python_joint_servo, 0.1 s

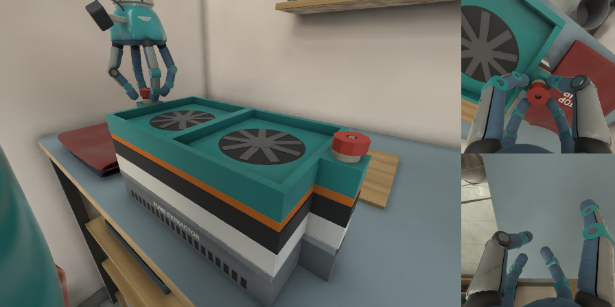R joints 87 44 -59 110 98 -101 121, 397 -115 229, 0 0 -100, 80 -61 0, 20, tips 0 -20 123, 75 0 122, 0 14 124, -32 0 123. L joints 41 115 -46 128 -74 72 -157, 300 456 170, 0 -1 -100, -99 11 0, 38, tips 0 26 123, 26 0 123, 0 -26 123, -26 0 123. Torso joints 422. Base. Head 47 27. Camera 139 67 244, 61 65 -45, 73 -68 0
right.servo_j([1.513, 0.775, -1.029, 1.915, 1.703, -1.768, 2.115])
right.gripper.move(0.020)
right.move_thumb(0.000, -0.020, 0.123)
right.move_index(0.075, 0.000, 0.122)
right.move_middle(0.000, 0.014, 0.124)
right.move_ring(-0.032, 0.000, 0.123)
left.servo_j([0.716, 2.005, -0.802, 2.233, -1.285, 1.259, -2.734])
left.gripper.move(0.038)
left.move_thumb(0.000, 0.026, 0.123)
left.move_index(0.026, 0.000, 0.123)
left.move_middle(0.000, -0.026, 0.123)
left.move_ring(-0.026, 0.000, 0.123)
torso.move(0.422)
base.move(0.000, 0.000, 0.000)
head.move(0.820, 0.470)

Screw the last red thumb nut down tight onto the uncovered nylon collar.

right.gripper.move(0.021)
right.move_middle(0.000, 0.014, 0.123)
left.servo_j([0.702, 2.013, -0.790, 2.234, -1.280, 1.253, -2.402])
left.move_middle(0.000, -0.026, 0.122)
base.move(0.000, 0.000, 0.001)
head.move(0.817, 0.471)
